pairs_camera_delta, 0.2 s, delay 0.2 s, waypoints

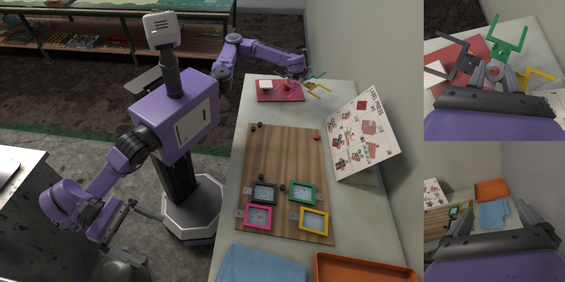R -145 224 544, 90 44 5, -33 72 -61, 94. L 492 -354 1295, 47 4 88, 77 47 -43, 38. Base. Camera 986, -5 -63 -77

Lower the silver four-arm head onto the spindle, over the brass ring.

R: position x=+0 y=+1 z=+0 | L: position x=-17 y=-49 z=+41 rotation rx=-1.3 ry=-17.7 rz=-21.7 grip=-38 | base forward=+0 left=+0 turn_left=+0.0
